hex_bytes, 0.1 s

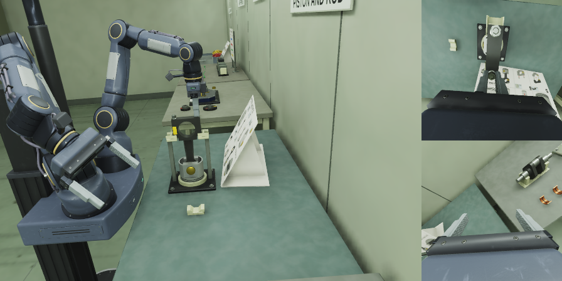R -225 307 568, 74 66 -17, -45 29 -85, 110. L -80 331 1122, 0 100 0, 0 0 100, 15. Base. Camera 631, -3 37 93, 100 8 0

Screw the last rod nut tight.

800800800800800800000800800800800800800C34800800800
